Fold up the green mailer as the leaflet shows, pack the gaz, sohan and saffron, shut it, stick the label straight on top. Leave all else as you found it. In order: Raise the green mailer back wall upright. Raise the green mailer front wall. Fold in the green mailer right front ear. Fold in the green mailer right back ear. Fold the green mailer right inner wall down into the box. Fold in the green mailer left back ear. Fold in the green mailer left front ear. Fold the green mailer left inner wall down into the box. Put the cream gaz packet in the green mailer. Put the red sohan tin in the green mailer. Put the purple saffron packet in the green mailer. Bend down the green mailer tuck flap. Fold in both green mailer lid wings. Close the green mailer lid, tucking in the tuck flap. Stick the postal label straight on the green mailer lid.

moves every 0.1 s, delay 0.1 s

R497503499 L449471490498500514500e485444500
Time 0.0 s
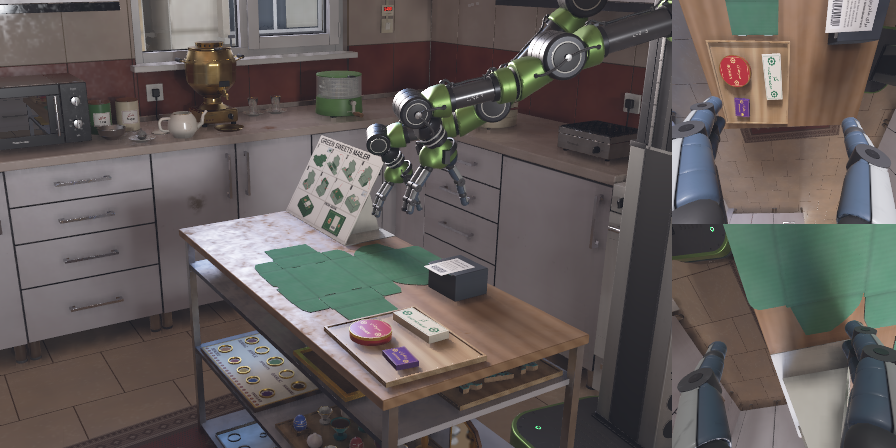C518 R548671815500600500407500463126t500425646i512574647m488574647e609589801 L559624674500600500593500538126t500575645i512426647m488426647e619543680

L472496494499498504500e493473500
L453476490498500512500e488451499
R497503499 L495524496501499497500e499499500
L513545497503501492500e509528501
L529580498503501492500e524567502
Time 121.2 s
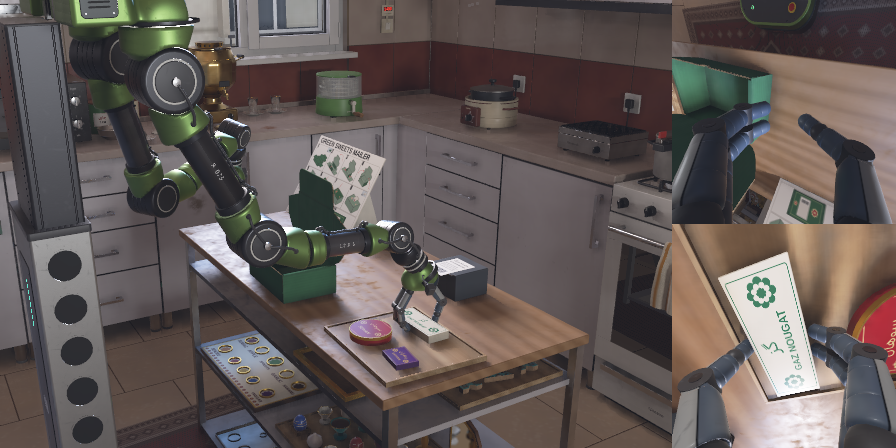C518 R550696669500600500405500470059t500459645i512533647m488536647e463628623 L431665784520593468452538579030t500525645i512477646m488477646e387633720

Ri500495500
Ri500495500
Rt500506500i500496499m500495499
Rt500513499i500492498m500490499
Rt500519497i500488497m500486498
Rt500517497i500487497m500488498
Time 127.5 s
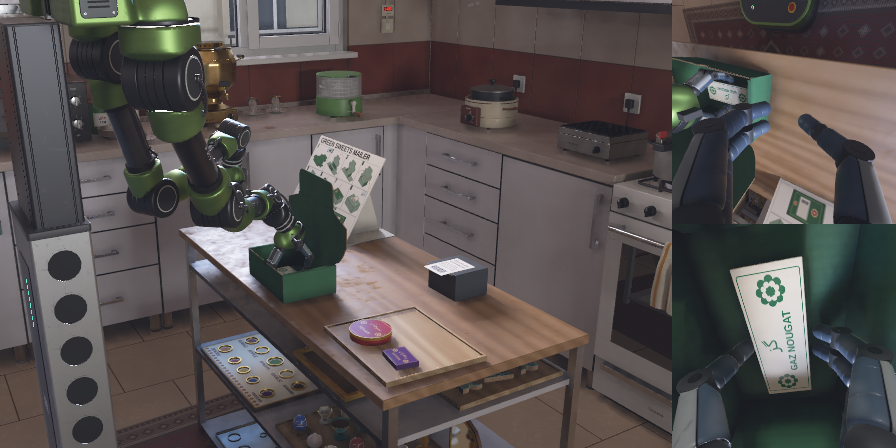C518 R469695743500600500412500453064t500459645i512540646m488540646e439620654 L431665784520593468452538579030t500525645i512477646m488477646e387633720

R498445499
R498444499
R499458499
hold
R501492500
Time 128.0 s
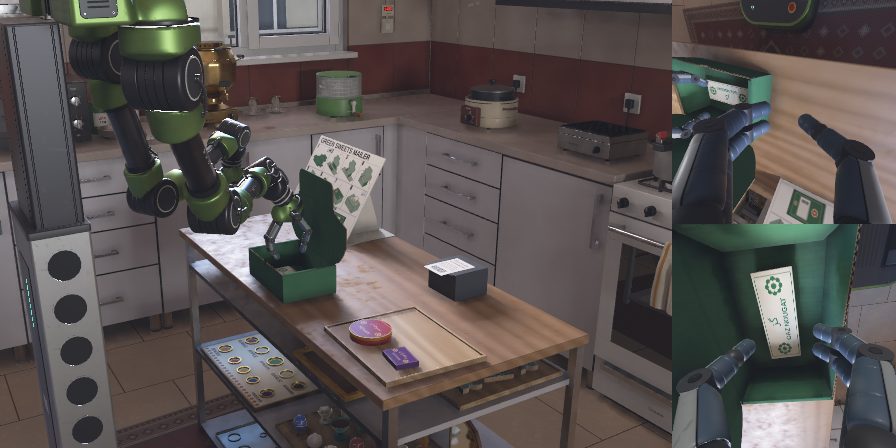C518 R468675743500600500412500453064t500459645i512540646m488540646e438622652 L431665784520593468452538579030t500525645i512477646m488477646e387633720

hold
hold
hold
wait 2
R505499478t500492500i500509500m500509500
R508496455t500483500i500517500m500517500
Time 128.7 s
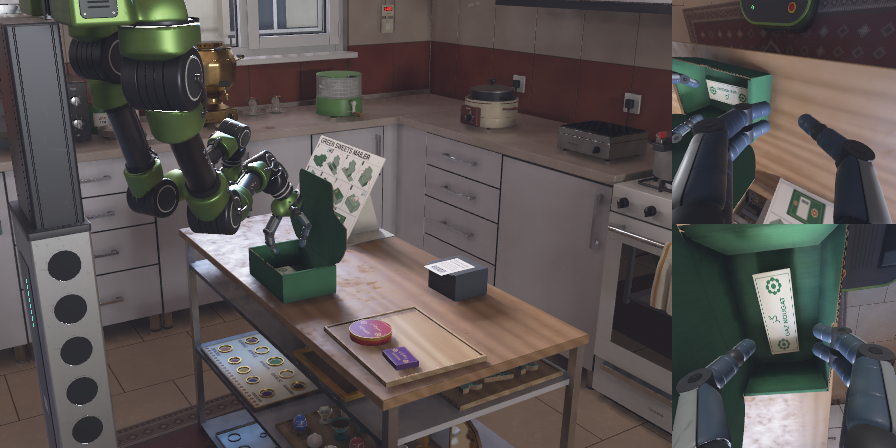C518 R468674743500600500412500453064t500459645i512540646m488540646e438622651 L431665784520593468452538579030t500525645i512477646m488477646e388633720

R510494434500502500500t500479500i500521500m500521500
R511493427501505500500t500482500i500518500m500518500
R511493429501512500500t500489500
R511494433501518500500m500506500
R510494440502522499500i500502500m500502500
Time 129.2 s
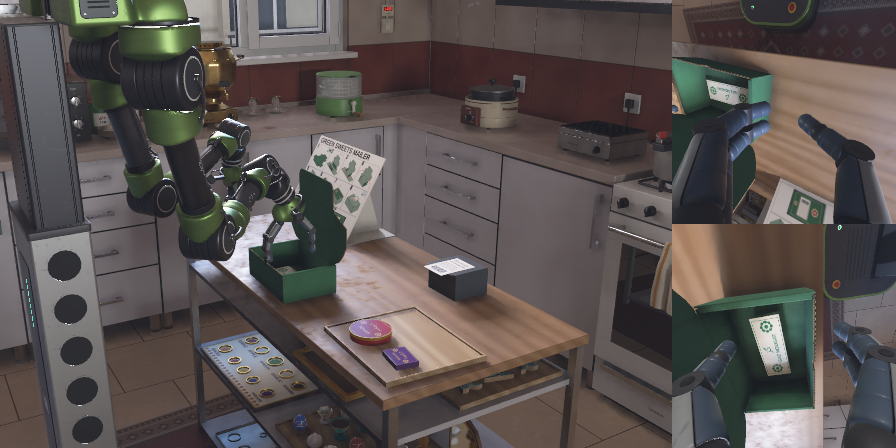C518 R471671721500600501410501457111t500435645i512563647m488563647e436631633 L431665784520593468452538579030t500525645i512477646m488477646e387633720

R509495444502525499500
R509495447502526499500
R510495448502526499500
R515497451502526499500
R521499453502526499500
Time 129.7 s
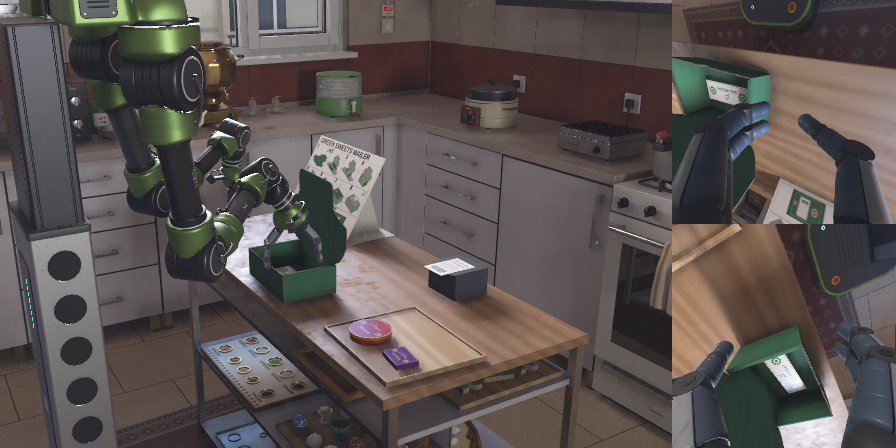C518 R474668697502600505400503491115t500433645i512565647m488565647e432636614 L431665784520592468452538579030t500525645i512477646m488477646e388633720

R527501456503525499500
R531502457502525499500
R533503458502525499500
R533502459502526499500
R533503459503526499500
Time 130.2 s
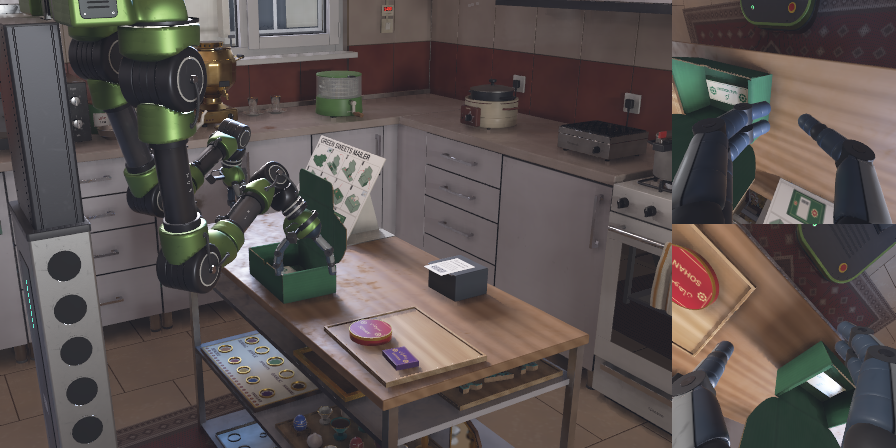C518 R484668680506600507403504525115t500433645i512565647m488565647e431637607 L431665784520593468452538579030t500525645i512477646m488477646e388633720

R533503459503526499500
R535506463503525499500
R537511468502525499500
R539518476502525499500
R542523483502525499500
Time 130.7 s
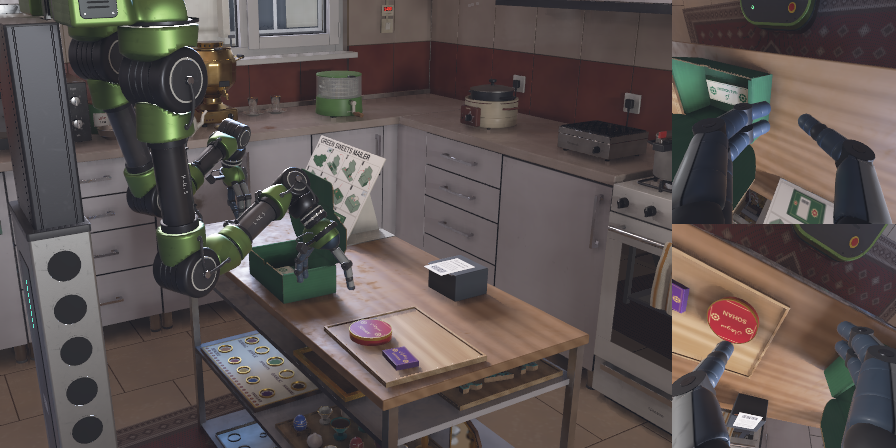C518 R496669667509599509415502553115t500433645i512565647m488565647e430637605 L431665784520593468452538579030t500525645i512477646m488477646e388633720

R544527488502525499500
R544529490502526499500
R545529490503526499500
R542528491503524498500
R532521493502518499500
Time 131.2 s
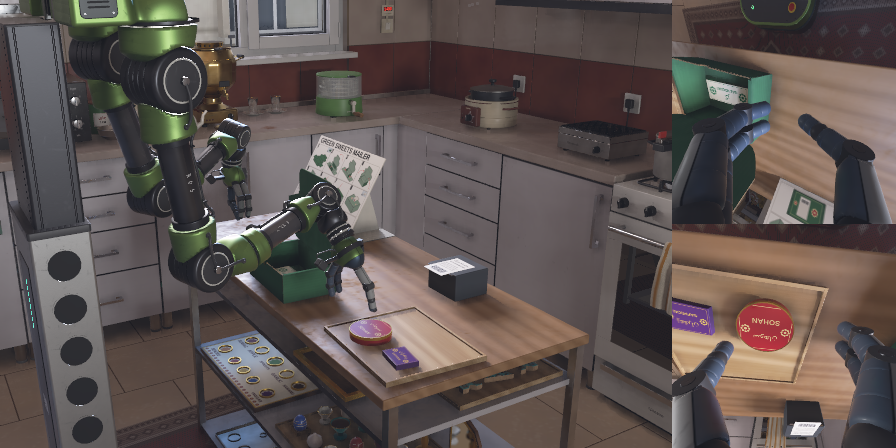C518 R512678661513599509438501579115t500433645i512565647m488565647e437636611 L431665784520593468452538579030t500525645i512477646m488477646e388633720

hold
hold
hold
hold
hold
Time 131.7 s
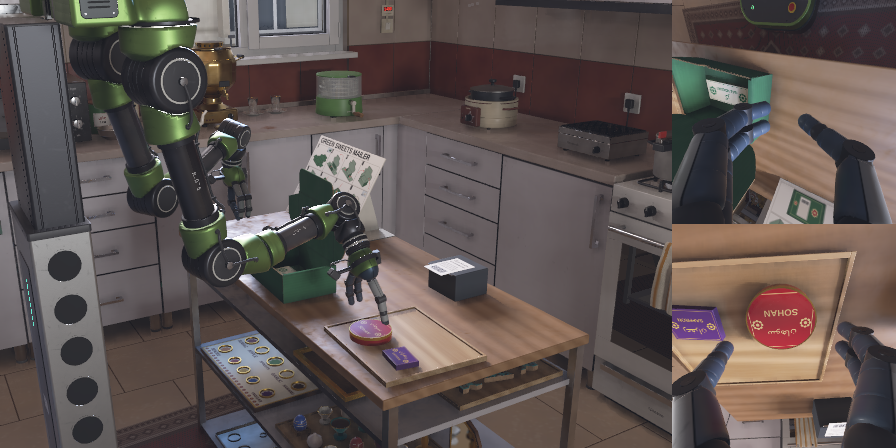C518 R520683659515599508452500588115t500433645i512565647m488565647e442635615 L431665784520593468452538579030t500525645i512477646m488477646e387633720

R503519501
R504535501t500504501i500497501m500497501
R504544500t500502500i500498500m500498500
R503541500t500504501i500497501m500497501
R502528500t500508501i500494501m500494501
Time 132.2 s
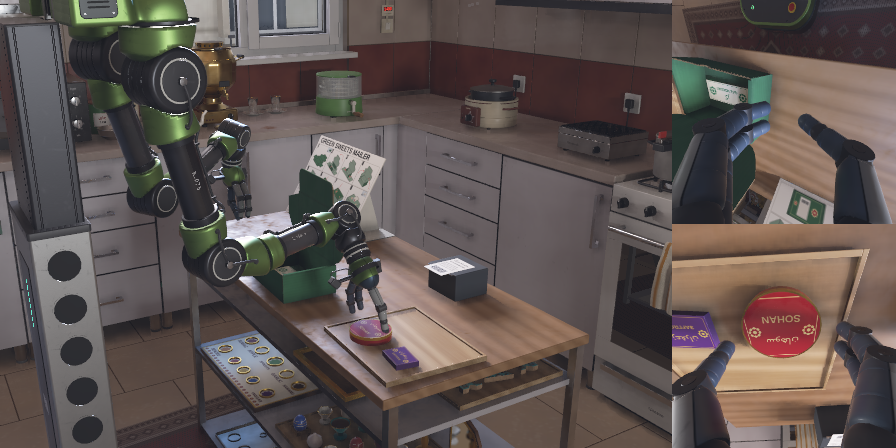C518 R520690659515599508452500587111t500436646i512564647m488564647e442635615 L431665784520593468452538579030t500525645i512477646m488477646e388633720

Rt500499499i500500499m500500499
R501508501t500497499
Rm500503499
hold
Ri500501500
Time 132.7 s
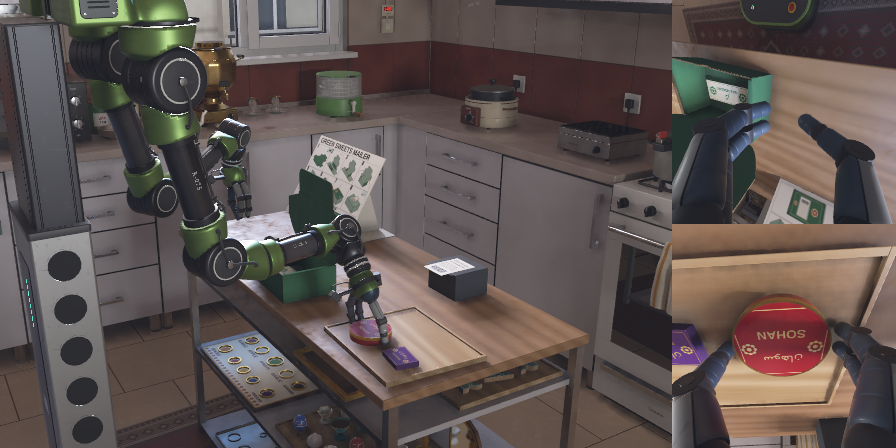C518 R520697659515599508452500587111t500436645i512563646m488563647e443635615 L431665784520593468452538579030t500525645i512477646m488477646e387633720

R502502500t500504500i500495500m500496500
Rt500505500m500495500
Rt500505500i500495500m500495500
Rt500505500i500494500m500495500
Rt500501500i500494500m500495500
Rt500499500i500494500m500495500
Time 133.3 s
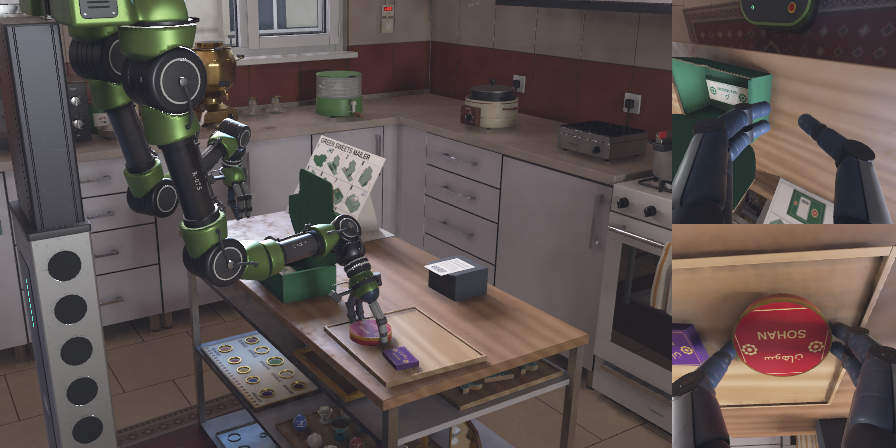C518 R520697659515599508452500587098t500441645i512556646m488557647e443635615 L431665784520593468452538579030t500525645i512477646m488477646e388633720

Ri500499500m500495500
Rm500495500
Rm500495500
Rt500505501i500496501m500497501
Rt500512501i500490501m500493501
Rt500519501i500485500m500488500
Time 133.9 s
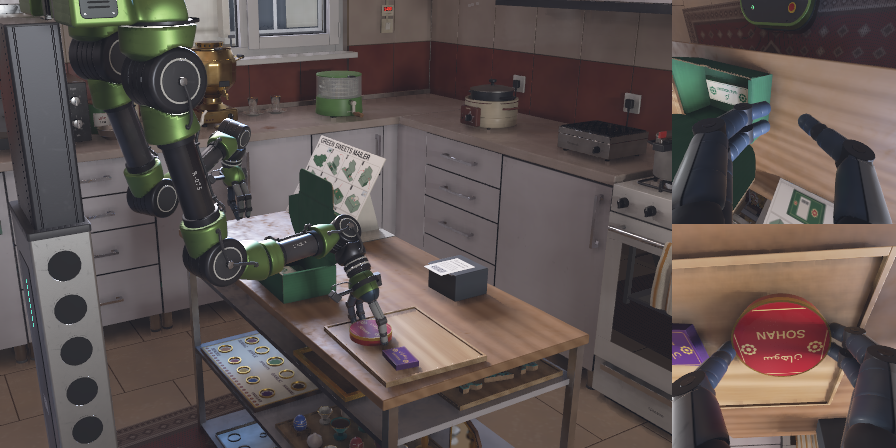C518 R520696659515599508452500587094t500441646i512553647m488552647e443635615 L431665784520593468452538579030t500525645i512477646m488477646e388633720

Rt500518501m500486500
Rt500518501i500484500m500484500
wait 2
R502500500
R502488501
R502472501
R502452501500496500500
R500439501500492500500
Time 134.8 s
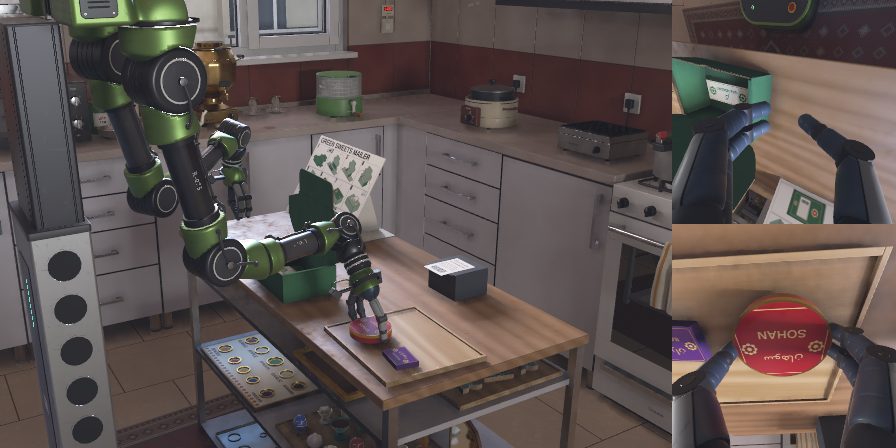C518 R521693659515599508451500587092t500443646i512552647m488552647e442635615 L431665784520593468452538579030t500525645i512477646m488477646e388633720

R497434506500487500500
R490439513500484500500
R478458529500482500500
R466477543500481500500
R458492554500481500500
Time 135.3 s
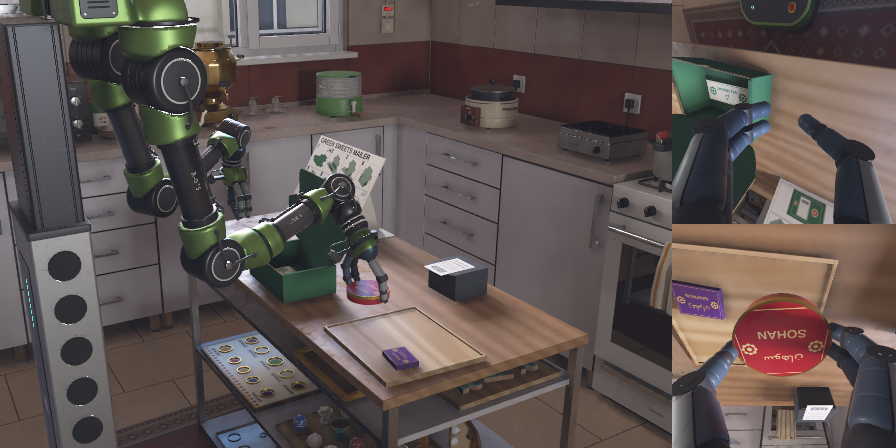C518 R517669664514598511436500577092t500443646i512552647m488551647e441635615 L431665784520593468452538579030t500525645i512477646m488477646e387633720

R453499559500481500500
R452501561500481501500
R452502562500481501500
R452502562500481501500
R454502564501481501500
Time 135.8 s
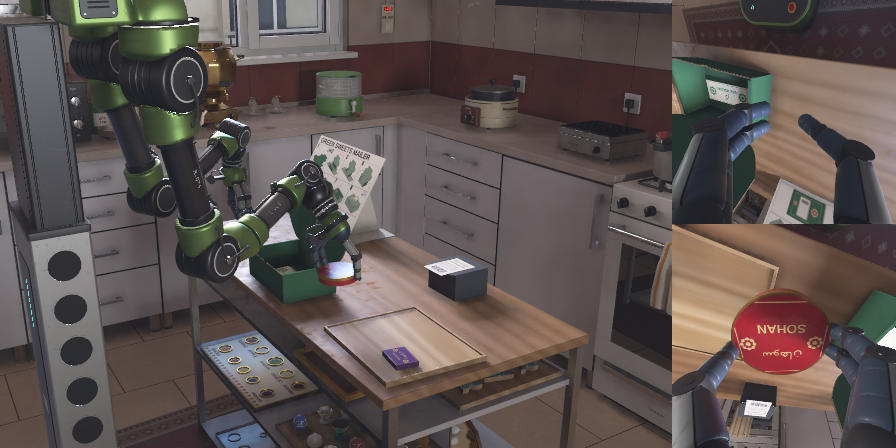C518 R498668687511599513419501559091t500443646i512552647m488550647e438634621 L431665784520593468452538579030t500525645i512477646m488477646e388633720

R457504566501481501500
R462506569501481501500
R465508570500483501500
R467508571500485500500
R467508572501489500500
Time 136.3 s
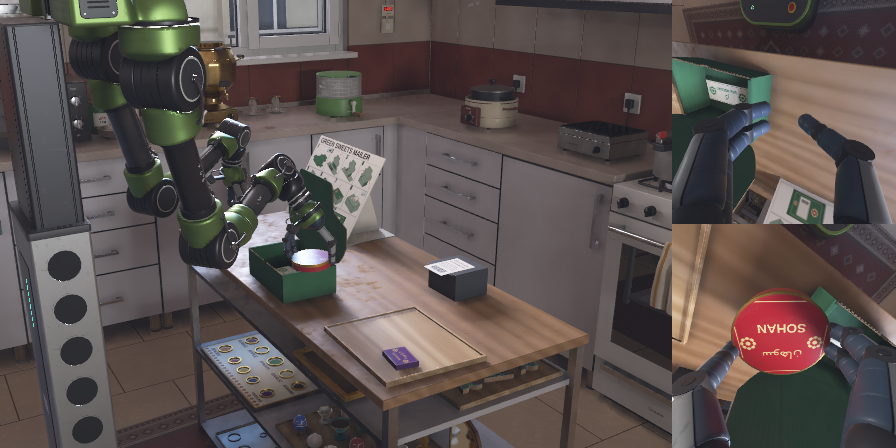C518 R482669713506599515407500537091t500443646i512552647m488550647e438631634 L431665784520593468452538579030t500525645i512477646m488477646e388633720

R468510571501493500500
R471518567
R475528560
R485543543
R493554526
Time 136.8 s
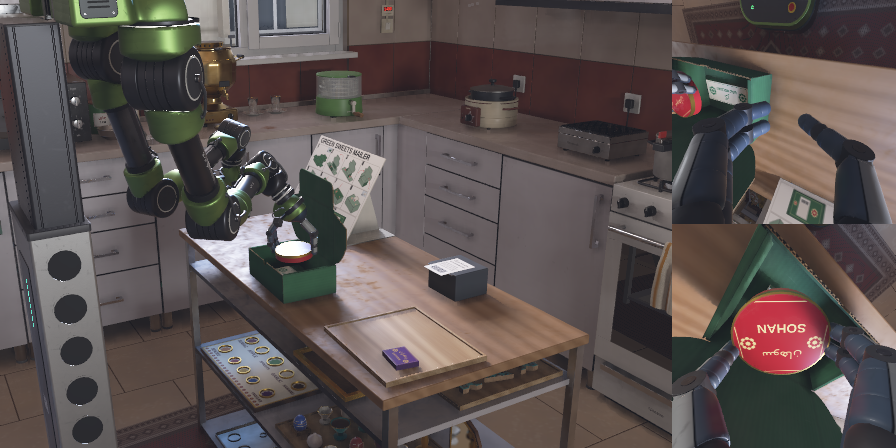C518 R471674737505599516405500530091t500443646i512552647m488550647e438623650 L431665784520593468452538579030t500525645i512477646m488477646e388633720

R500555512
R502547505
R503531502
hold
hold
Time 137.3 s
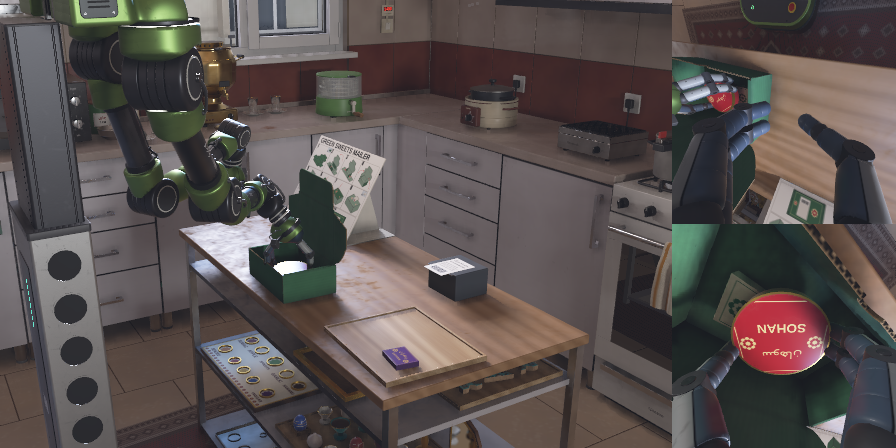C518 R469692743505599516405500530091t500443646i512552646m488550647e438617659 L431665784520593468452538579030t500525645i512477646m488477646e387633720

hold
hold
Rm500488499
R502506500t500514501i500488501m500491500
Rt500505500i500496500m500497500
Rt500499500i500501500m500501500
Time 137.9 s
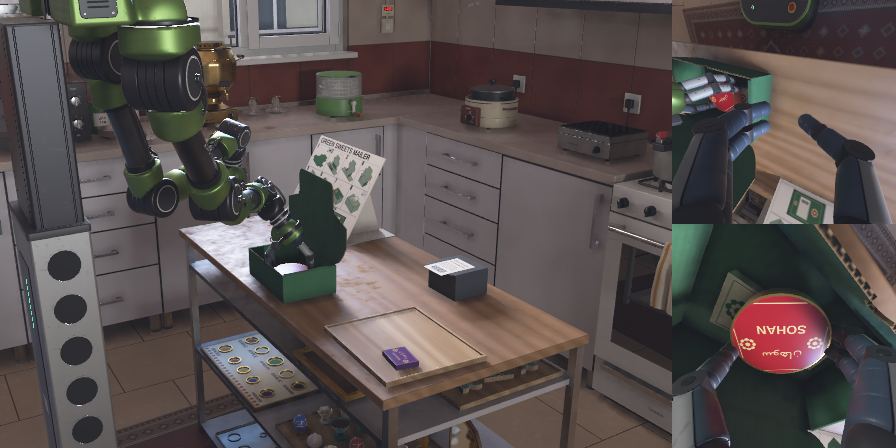C518 R469692743505598517404500530092t500443646i512552646m488550647e438617659 L431665784520593468452538579030t500525645i512477646m488477646e388633720

Rt500498500i500502500m500502500
Rt500497500i500503500m500503500
Rt500496500i500504500m500504500
Rt500494500i500508500m500510500
Rt500497500
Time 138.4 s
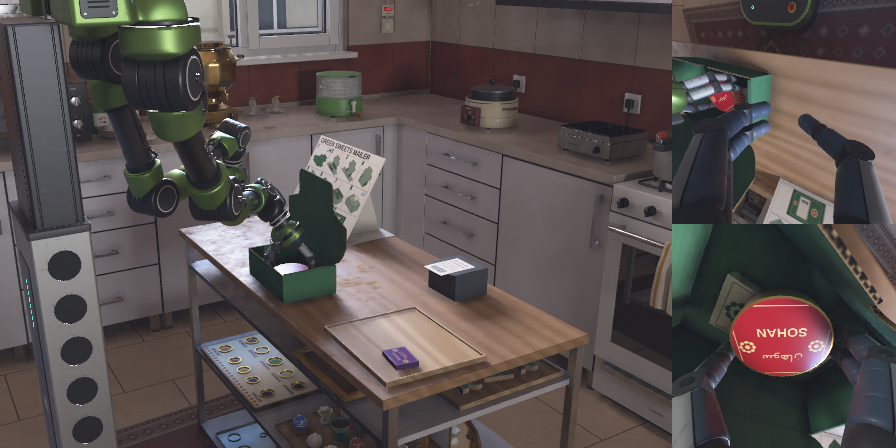C518 R469693743505599516405500530100t500438645i512556646m488554647e438617659 L431665785520593468452538579030t500525645i512477646m488477646e388633720

R501502501t500499500i500504500m500506500
Rt500501500
Rt500501500
hold
R502500501
R501489501
R500474501
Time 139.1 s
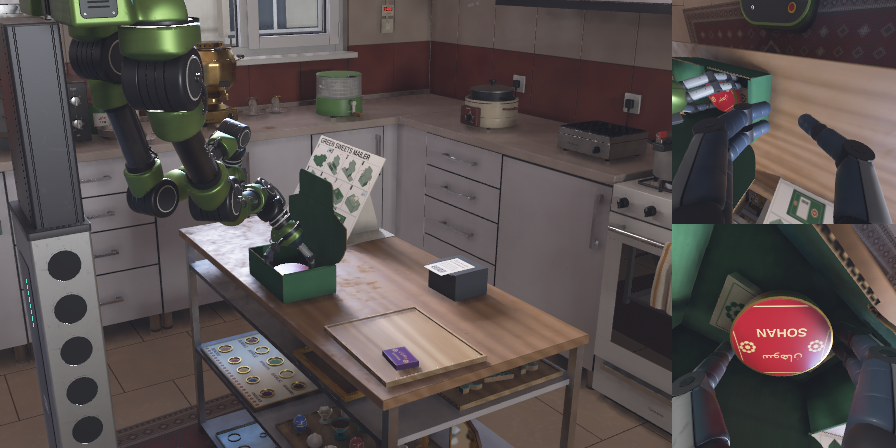C518 R469693743505599516405500530108t500437645i512562646m488562647e438617659 L431665784520593468452538579030t500525645i512477646m488477646e388633720

R499455500
R498443499
R499453498
R500471499
hold
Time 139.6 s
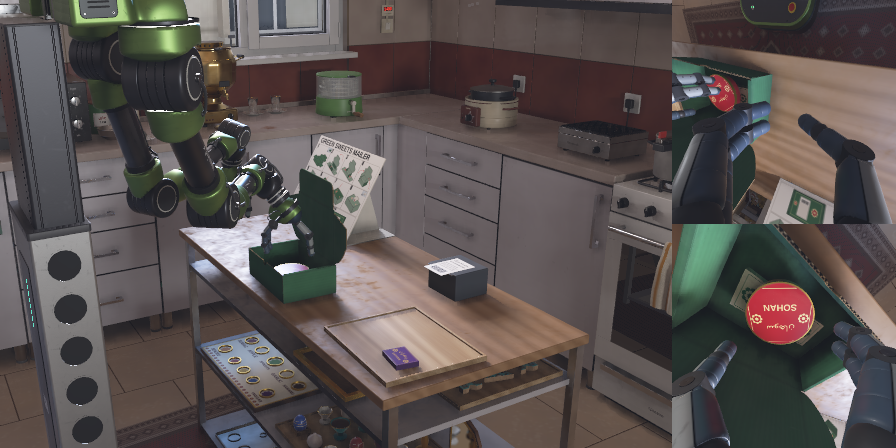C518 R468675742505598517404500530108t500437645i512562646m488562647e437620655 L431665784520593468452538579030t500525645i512477646m488477646e387633720

hold
hold
R501502501
R501502501
hold
hold
R501501501
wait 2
R501502501
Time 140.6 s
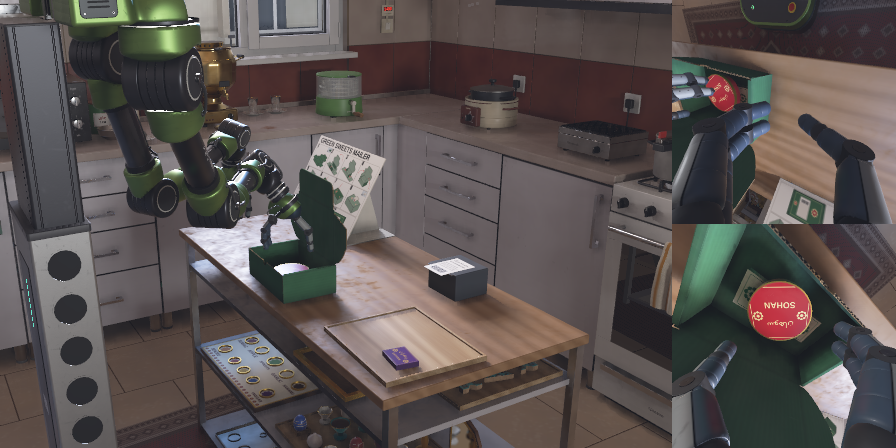C518 R468674742505599516405500530108t500437645i512562646m488562647e437620655 L431665784520593468452538579030t500525645i512477646m488477646e388633720

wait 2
R512499480t500505500i500495500m500492500
R522496458m500490500
R531493438t500505500i500495500m500495500
R533492430500502501500t500505500i500495500m500496500
R534491428499505501500t500505500i500495500
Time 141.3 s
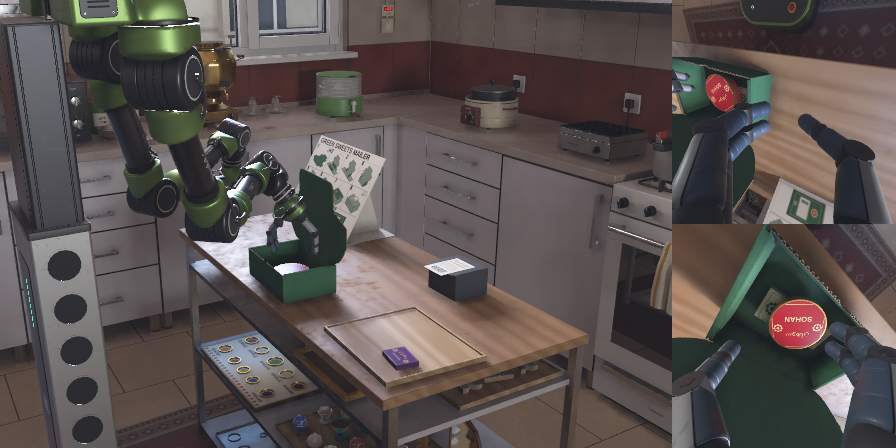C518 R475672728505598517405500530096t500442645i512556646m488554647e438627642 L431665784520592468452538579030t500525645i512477646m488477646e388633720

R534492428498509501500t500506501i500495501m500495500
R535492429497514502500t500503500i500498500m500499500
R536493430497517502500t500501500i500499500
R539496431497519503500
R542499432497519502500
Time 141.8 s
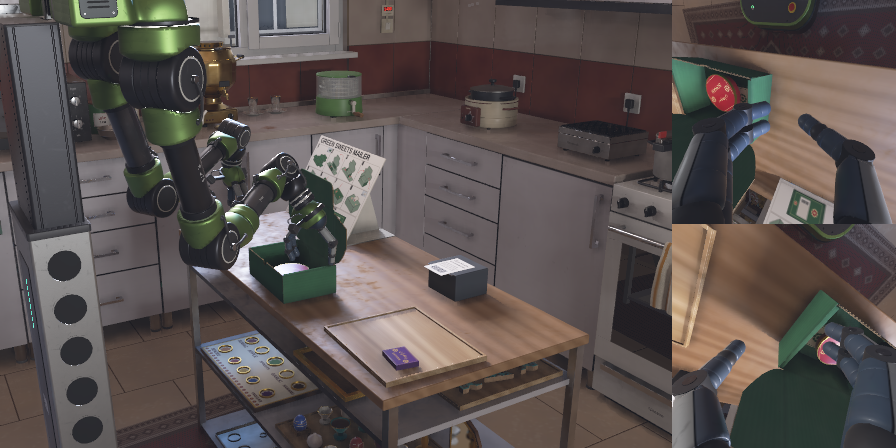C518 R488668700505599514411498546088t500447646i512552647m488551647e439633626 L431665785520592468452538579030t500525645i512477646m488477646e388633720

R544502432496519503500
R545503433496519502500
R545503434496520503500
R545503434496520502500
R546503434496520502500
